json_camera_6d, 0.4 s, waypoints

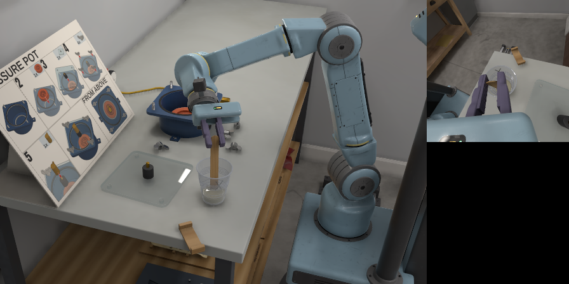R -5 -1 1079, 18 85 -50, -97 9 -20, 17. Camera 732, 3 -84 -55
{"arm": {"position": [-0.005, -0.001, 1.079], "rotation": [0.128, -0.525, -0.842, -0.975, 0.089, -0.204], "gripper": 0.017}}

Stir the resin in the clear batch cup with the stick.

{"arm": {"position": [-0.008, 0.013, 1.058], "rotation": [0.128, -0.523, -0.842, -0.974, 0.091, -0.205], "gripper": 0.000}}
